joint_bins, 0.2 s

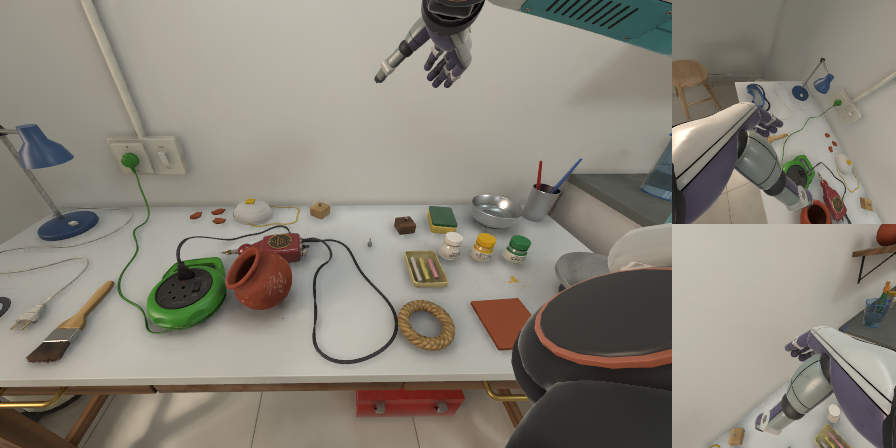R joints 48 111 -10 128 64 -97 138, 409 -513 1155, 71 -16 -68, -20 -98 3, 93, tips 15 -10 122, 21 103 119, 4 105 123, -13 105 119, -28 101 98. L joints 103 46 -57 115 78 -87 130, 546 70 1144, 24 -80 -55, -75 -52 41, 93, tips 15 10 122, 21 -103 119, 4 -105 123, -13 -106 119, -28 -102 98. Torso joints 278. Camera 139 -63 1201, 57 -59 -57, -72 -70 0

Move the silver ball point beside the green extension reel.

128 128 128 128 128 128 128 232 128 128 128 125 128 128 128 97 123 128 99 129 129 113 134 128 128 128 128 128 128 128 255 128 128 128 128 128 128 128 128 128 128 128 128 128 128 128 128
